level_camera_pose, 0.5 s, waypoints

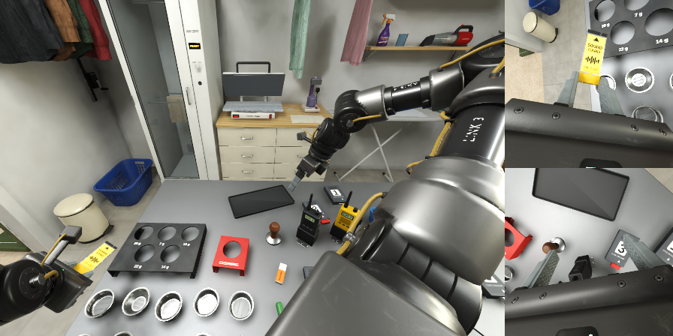R 173 421 538, -25 94 21, 66 1 75, 104. L -395 441 224, -30 78 56, 82 51 -27, 33. Base. Head -46 35. Camera 1475, 0 57 82, 100 0 0
R543605384475594521566501575104 L401610306470578556582551473033 B500500500 E500500

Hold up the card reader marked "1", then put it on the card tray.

R582620416491596526595500530104 L401610306470578556582551473000
